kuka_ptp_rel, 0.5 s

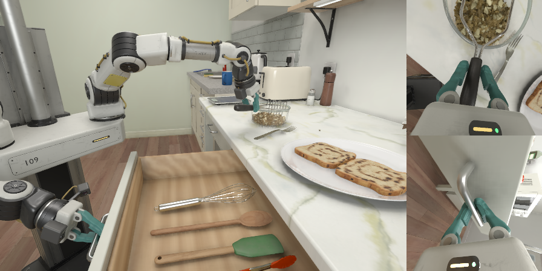R joints 78 93 57 135 -16 -31 -5, 458 -104 41, 80 46 -40, 29 28 91, 1. L joints -18 61 -75 75 -135 -62 29, 538 448 219, 10 44 -89, 98 -22 0, 21. Torso joints 551. Camera 840 -263 392, -55 76 -35, 81 58 -1

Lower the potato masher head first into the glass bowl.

R: GRIP(0.3)
L: GRIP(0.0)
